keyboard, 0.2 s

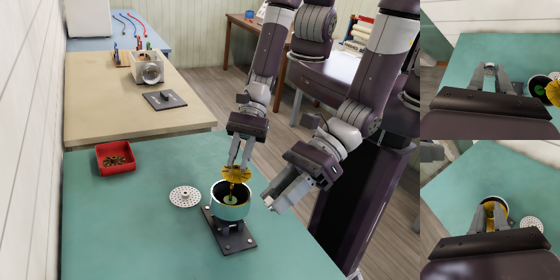R 89 435 602, -25 65 -71, -94 -1 33, 20. L 139 385 426, -69 58 -43, -36 25 90, 27. Base. Camera 620, 3 52 85, 100 -6 0

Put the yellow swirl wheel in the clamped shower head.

R> s1 x20 L> x26
